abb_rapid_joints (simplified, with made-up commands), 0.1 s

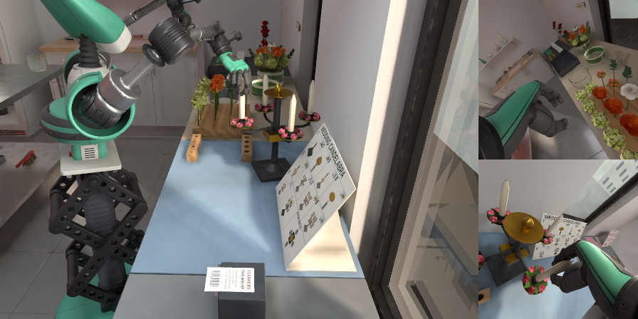R joints 142 24 -121 94 -83 103 -59, 502 -162 341, 5 -5 -100, 38 -92 6, 12, tips 15 33 124, 24 61 126, 6 58 124, -10 43 56, -22 42 51. L joints 136 63 -97 95 67 -112 77, 479 411 439, 8 4 -100, -50 -86 -7, 33, tips 15 -23 124, 24 -71 126, 6 -71 125, -10 -40 66, -21 -39 60. Torso joints 291. Base. Camera -10 -1339 743, 35 81 -46, 92 -39 1
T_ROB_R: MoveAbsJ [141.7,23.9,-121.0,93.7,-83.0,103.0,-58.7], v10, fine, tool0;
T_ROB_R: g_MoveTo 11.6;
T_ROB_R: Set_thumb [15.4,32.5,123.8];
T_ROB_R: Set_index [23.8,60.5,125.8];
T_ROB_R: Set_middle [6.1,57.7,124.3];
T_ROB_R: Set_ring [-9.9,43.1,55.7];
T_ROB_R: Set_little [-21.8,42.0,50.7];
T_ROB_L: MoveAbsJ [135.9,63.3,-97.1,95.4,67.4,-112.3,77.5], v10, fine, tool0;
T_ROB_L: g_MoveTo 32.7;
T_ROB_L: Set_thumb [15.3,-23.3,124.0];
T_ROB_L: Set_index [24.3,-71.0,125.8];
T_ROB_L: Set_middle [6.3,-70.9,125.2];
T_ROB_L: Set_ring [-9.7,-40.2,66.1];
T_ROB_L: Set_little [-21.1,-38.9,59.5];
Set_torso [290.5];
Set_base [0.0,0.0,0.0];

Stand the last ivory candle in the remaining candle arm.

T_ROB_R: MoveAbsJ [141.5,24.0,-121.1,94.0,-83.1,102.8,-58.4], v20, fine, tool0;
T_ROB_R: g_MoveTo 0.0;
T_ROB_R: Set_thumb [17.7,44.5,120.6];
T_ROB_R: Set_index [21.8,50.4,122.6];
T_ROB_R: Set_middle [6.1,54.7,123.1];
T_ROB_R: Set_ring [-10.2,42.5,56.0];
T_ROB_R: Set_little [-21.4,42.0,50.7];
T_ROB_L: g_MoveTo 32.2;
T_ROB_L: Set_thumb [15.4,-23.4,124.0];
T_ROB_L: Set_middle [6.3,-71.0,125.2];
T_ROB_L: Set_ring [-9.8,-40.3,65.5];
T_ROB_L: Set_little [-20.9,-38.8,59.5];
Set_base [-0.1,0.0,0.0];
